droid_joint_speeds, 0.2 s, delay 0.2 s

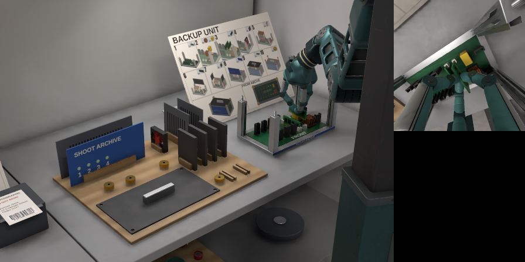R joints 12 26 76 38 -84 112, 563 -34 69, 5 1 -100, -55 -83 -4, 0, tips 0 -6 148, 9 5 150, -6 3 148. Torso joints 736. Base. Camera -926 557 816, 87 -17 -46, -19 -98 -1

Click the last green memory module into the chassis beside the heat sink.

[0.00, 0.00, 0.00, 0.00, 0.00, 0.00, 0.85, 0.000, 0.000, 0.000, 0.000, 0.000, 0.000, 0.000, 0.000, 0.000, 0.000, 0.000, 0.000, 0.00]
